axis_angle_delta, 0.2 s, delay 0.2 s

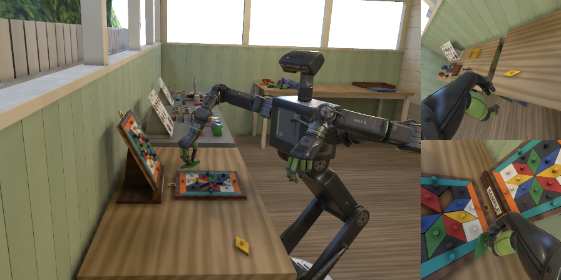R 454 -252 85, -11 -3 -99, 94 31 -11, 5, tips 15 36 124, 24 55 125, 6 57 125, -10 43 56, -22 42 51. L 347 392 224, 0 0 -100, -94 -34 0, 31, tips 15 -24 124, 24 -70 125, 6 -70 125, -10 -40 66, -21 -39 59. Base. Camera 1117 1304 666, -42 -86 -27, -90 43 3

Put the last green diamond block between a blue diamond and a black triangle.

right position: -0.1 11.3 0.0; rotation: -0.02 0.09 1.00 24.3; gripper: 0.0; thumb: 0.1 0.9 -0.3; index: -0.1 -0.5 -0.2; middle: 0.1 -0.5 -0.2; ring: 0.0 -0.1 0.0; little: 0.0 0.0 0.0
left position: 0.1 0.1 0.0; rotation: -0.93 0.36 -0.04 0.1; gripper: 3.1; thumb: 0.0 0.0 0.0; ring: 0.0 0.0 0.0; little: 0.0 0.0 -0.1
base: 0.0 0.0 0.0
